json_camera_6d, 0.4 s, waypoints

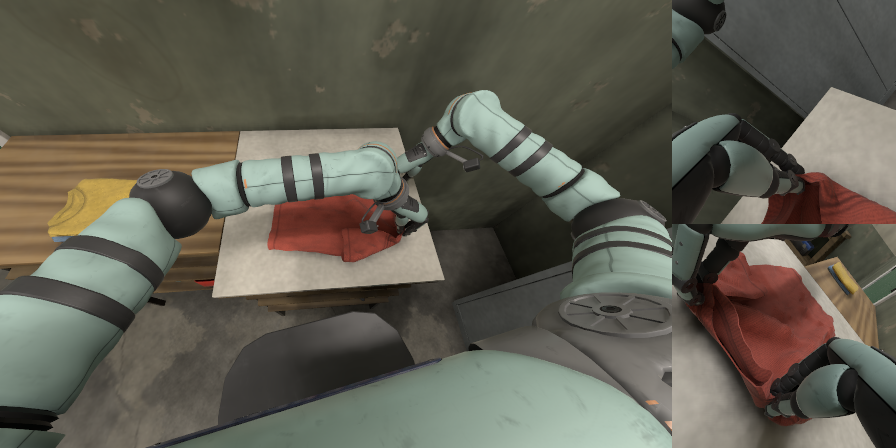R 157 -98 564, -1 46 89, -99 13 -8, 0, tips 11 36 105, 19 43 106, 4 44 106. L 151 14 504, -1 48 88, -100 -4 2, 0, tips 13 -35 106, 19 -43 106, 2 -40 105. Base. Head -14 52. Camera 486, 4 -47 -88
{"right": {"position": [0.157, -0.098, 0.564], "rotation": [0.156, 0.875, -0.457, -0.988, 0.133, -0.083], "gripper": 0.000, "thumb": [0.011, 0.036, 0.105], "index": [0.019, 0.043, 0.106], "middle": [0.004, 0.044, 0.106]}, "left": {"position": [0.151, 0.014, 0.504], "rotation": [-0.047, 0.878, -0.476, -0.999, -0.044, 0.016], "gripper": 0.000, "thumb": [0.013, -0.035, 0.106], "index": [0.019, -0.043, 0.106], "middle": [0.002, -0.040, 0.105]}, "base": [0.000, 0.000, 0.000], "head": [-0.243, 0.908]}

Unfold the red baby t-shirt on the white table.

{"right": {"position": [0.179, -0.094, 0.575], "rotation": [0.033, 0.881, -0.472, -0.999, 0.027, -0.020], "gripper": 0.000, "thumb": [0.015, 0.063, 0.093], "index": [0.016, 0.027, 0.098], "middle": [0.004, 0.035, 0.101]}, "left": {"position": [0.171, 0.018, 0.516], "rotation": [-0.056, 0.881, -0.470, -0.998, -0.053, 0.019], "gripper": 0.000, "thumb": [0.015, -0.062, 0.094], "index": [0.015, -0.026, 0.098], "middle": [0.004, -0.034, 0.102]}, "base": [0.000, 0.000, 0.000], "head": [-0.243, 0.907]}
